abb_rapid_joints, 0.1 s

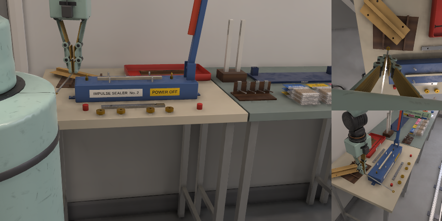R joints 12 45 112 0 23 -1, 732 -144 88, 0 0 -100, -18 -98 0, 4. Torso joints 164. Base. Camera -530 -194 408, 91 -20 -36, -20 -98 4
MoveAbsJ [11.6,44.8,112.2,0.0,22.8,-0.9], vmax, fine, tool0;
g_MoveTo 4.4;
Set_torso [164.4];
Set_base [0.0,0.0,0.0];

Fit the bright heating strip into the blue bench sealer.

MoveAbsJ [14.1,42.5,111.7,0.5,26.1,4.0], vmax, fine, tool0;
g_MoveTo 0.0;
Set_base [0.0,-0.1,0.0];
